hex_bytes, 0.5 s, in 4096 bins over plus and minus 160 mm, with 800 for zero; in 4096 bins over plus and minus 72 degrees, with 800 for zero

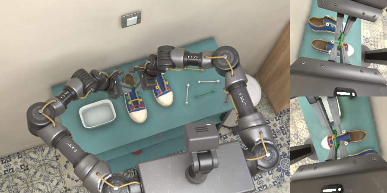R 14 1705 757, -39 91 -11, -27 1 96, 10. L -30 1693 744, 64 75 17, 26 0 -97, 10. Base. Camera 2674, 3 92 38, 100 -3 0

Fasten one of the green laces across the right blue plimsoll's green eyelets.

84980573F7F38797FCFFF7267FB8E07FA8497FFC4F800800800
